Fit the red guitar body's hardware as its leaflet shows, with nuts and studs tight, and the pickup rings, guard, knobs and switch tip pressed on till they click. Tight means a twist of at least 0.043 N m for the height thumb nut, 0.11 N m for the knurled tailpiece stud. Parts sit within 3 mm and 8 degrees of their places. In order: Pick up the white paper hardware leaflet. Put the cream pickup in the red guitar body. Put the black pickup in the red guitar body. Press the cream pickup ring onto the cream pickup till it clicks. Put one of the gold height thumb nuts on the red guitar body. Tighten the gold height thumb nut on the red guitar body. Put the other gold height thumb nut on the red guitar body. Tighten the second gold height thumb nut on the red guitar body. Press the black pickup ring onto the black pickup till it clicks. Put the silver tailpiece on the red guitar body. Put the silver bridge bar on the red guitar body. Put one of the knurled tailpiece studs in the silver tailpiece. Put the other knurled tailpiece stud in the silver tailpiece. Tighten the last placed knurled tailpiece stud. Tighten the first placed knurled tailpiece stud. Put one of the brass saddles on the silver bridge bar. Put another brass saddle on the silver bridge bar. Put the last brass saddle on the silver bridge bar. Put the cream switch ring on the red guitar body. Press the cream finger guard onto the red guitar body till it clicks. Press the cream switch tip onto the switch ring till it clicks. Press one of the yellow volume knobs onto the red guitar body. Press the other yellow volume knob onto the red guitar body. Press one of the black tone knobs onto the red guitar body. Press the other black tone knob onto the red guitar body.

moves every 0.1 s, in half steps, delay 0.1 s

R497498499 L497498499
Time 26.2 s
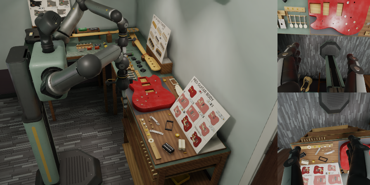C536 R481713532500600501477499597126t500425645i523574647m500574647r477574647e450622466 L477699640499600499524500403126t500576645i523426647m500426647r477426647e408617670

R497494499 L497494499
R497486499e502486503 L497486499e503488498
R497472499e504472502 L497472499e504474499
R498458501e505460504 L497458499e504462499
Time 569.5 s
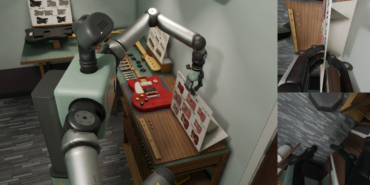C536 R515743368500600500563500578034t500473645i523602629m500525647r477602630e475651311 L581700534500600500596500528000t500509644i523494645m500494646r477494645e518605567

hold
L498498504
L496496505
hold
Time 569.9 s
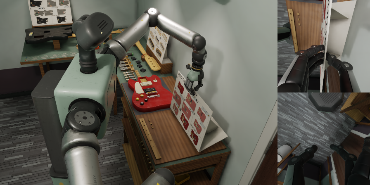C536 R515743368500600500563500578034t500473645i523602629m500525647r477602630e475651311 L581700534500600500596500528000t500509644i523494645m500494646r477494645e518605567

hold
hold
hold
L497502499
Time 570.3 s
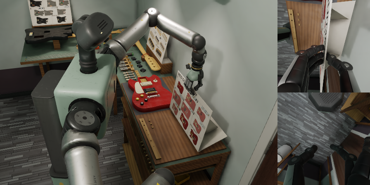C536 R515743368500600500563500578034t500473645i523602629m500525647r477602630e475651311 L581700535500600500596500528000t500509644i523494645m500494646r477494645e518605568

L498506501
L498508501
L497508502
L496508501
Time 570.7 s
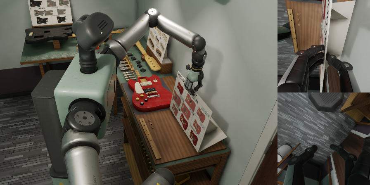C536 R515743368500600500563500578034t500473645i523602629m500525647r477602630e475651311 L581701535500600500596500528000t500509644i523494645m500494646r477494645e518605568

L497508499
L497508499
L498508501e507514500
L498508501e508516502
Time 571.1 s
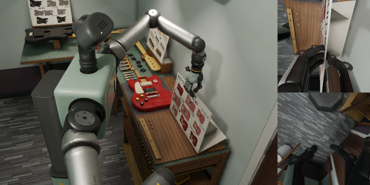C536 R515743368500600500563500578034t500473645i523602629m500525647r477602630e475651311 L581704535500600500596500528000t500509644i523494645m500494646r477494645e519607568

L497508499e507514500
L497508499
L496508501
L496496501
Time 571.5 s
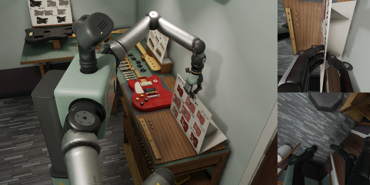C536 R515743368500600500563500578034t500473645i523602629m500525647r477602630e475651311 L581706535500600500596500528000t500509644i523494645m500494646r477494645e519609569

hold
hold
hold
hold
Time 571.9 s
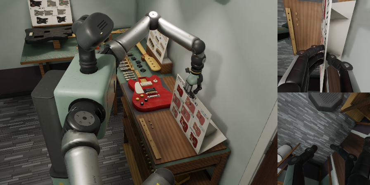C536 R515743368500600500563500578034t500473645i523602629m500525647r477602630e475651311 L581706535500600500596500528000t500509644i523494646m500494646r477494645e519609569

hold
L514500507t500483491i500510495m500511494r500510495
L534502511t500494498i500503499m500504499r500504499
L548506514t500501500i500499500m500499500r500499500
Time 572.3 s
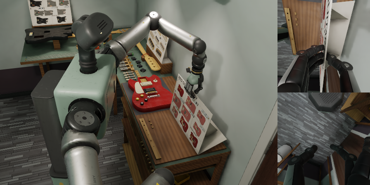C536 R515743368500600500563500578034t500473645i523602629m500525647r477602630e475651311 L583706536500600500596500528000t500509644i523494646m500494646r477494645e520610568

L559510517
L561514517t500500499i500499500m500499500r500499500e543524460
L559518517i500499500m500499500r500499500e541532461
L556520516t500501499i500497500m500497500r500497500
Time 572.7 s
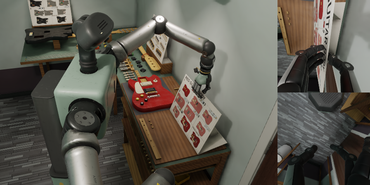C536 R515743368500600500563500578034t500473645i523602629m500525647r477602630e475651311 L596709539500600500596500528002t500512644i523492646m500492646r477492646e527612561

L549518513t500506500i500492500m500491500r500491500
L541516511t500512500i500488500m500488500r500487500
L530512509t500517500i500487501m500487501r500486501
L519496507t500519499i500487501m500487501r500487501
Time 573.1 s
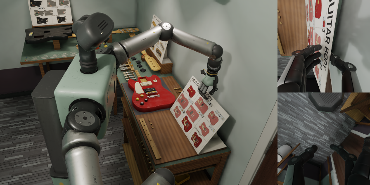C536 R515743368500600500563500578034t500473645i523602629m500525647r477602630e475651311 L607713542500600500596500528020t500520645i523483646m500483646r477483646e534618553

L509476503t500520498i500488500m500488500r500488500
L504452502t500510500i500490500m500490500r500490500
L496436501500500500500t500501501i500493500
L484424498
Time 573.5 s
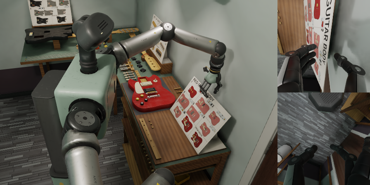C536 R515743368500600500563500578034t500473645i523602629m500525647r477602630e475651311 L609707543500600500596500528051t500538644i523470646m500469647r477469646e536617549

L470422494
L445430488
L421446482t500499500
L406464480e444470561
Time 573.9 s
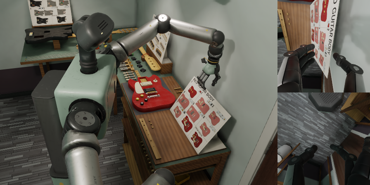C536 R515743367500600500563500578034t500473645i523602629m500525647r477602630e475651311 L601692541500600500596500528050t500535645i523467647m500468647r477467646e530608553

L400478479e444474553
R498500501 L410488480e452484543
L430494484
L460496490
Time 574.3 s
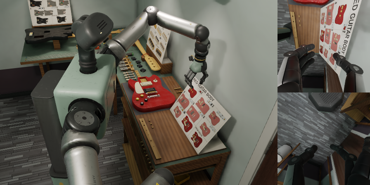C536 R515743368500600500563500578034t500473645i523602629m500525647r477602630e475651311 L584687536501600500596499527050t500535645i523467647m500468647r477467646e517602566

L485500495
L497500499
hold
hold
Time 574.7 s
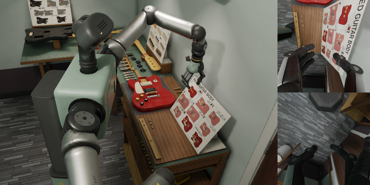C536 R515743368500600500563500578034t500473645i523602629m500525647r477602630e475651311 L579687535500600500596500528050t500535645i523467647m500468647r477467646e514602569

hold
hold
L496498498
hold
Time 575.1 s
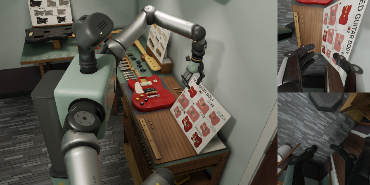C536 R515743368500600500563500578034t500473645i523602629m500525647r477602630e475651311 L579687535500600500596500528050t500535645i523467647m500468647r477467646e514602569

hold
hold
hold
hold
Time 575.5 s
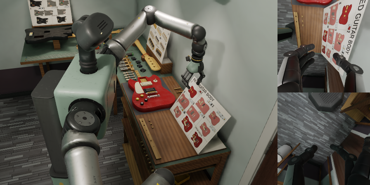C536 R515743368500600500563500578034t500473645i523602629m500525647r477602630e475651311 L579687535500600500596500528050t500535645i523467647m500468647r477467646e515602569

hold
hold
hold
hold
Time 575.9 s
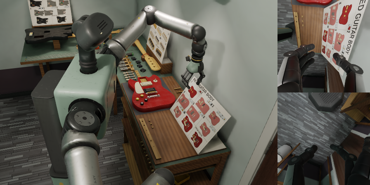C536 R515743368500600500563500578034t500473645i523602629m500525647r477602630e475651311 L579687535500600500596500528050t500535645i523467647m500468647r477467646e515602569

done
